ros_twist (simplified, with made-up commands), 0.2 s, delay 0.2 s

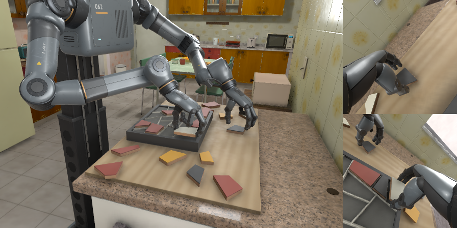R 518 -89 75, 1 0 -100, 100 10 1, 63, tips 17 6 124, 27 84 125, 6 86 124, -13 42 57. L 629 120 46, 1 0 -100, -99 10 -1, 61, tips 17 -8 124, 27 -86 125, 6 -86 125, -13 -41 66. Base. Camera 846 -752 414, -47 80 -36, 86 51 2

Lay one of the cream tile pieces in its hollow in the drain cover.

right_twist: {linear: {x: -0.003, y: -0.002, z: -0.017}, angular: {x: 0.00, y: 0.00, z: 0.00}}
right_gripper: {position: 0.048}
right_thumb: {thumb_x: 0.000, thumb_y: 0.000, thumb_z: 0.000}
right_index: {index_x: 0.000, index_y: 0.000, index_z: 0.000}
right_middle: {middle_x: 0.000, middle_y: 0.000, middle_z: 0.000}
right_ring: {ring_x: 0.000, ring_y: 0.000, ring_z: 0.000}
left_twist: {linear: {x: 0.001, y: 0.000, z: -0.029}, angular: {x: 0.00, y: 0.00, z: 0.00}}
left_gripper: {position: 0.062}
left_thumb: {thumb_x: 0.000, thumb_y: 0.000, thumb_z: 0.000}
left_index: {index_x: 0.000, index_y: 0.000, index_z: 0.000}
left_middle: {middle_x: 0.000, middle_y: 0.000, middle_z: 0.000}
left_ring: {ring_x: 0.000, ring_y: 0.000, ring_z: 0.000}
cmd_vel: {linear: {x: 0.000, y: 0.000}, angular: {z: 0.00}}
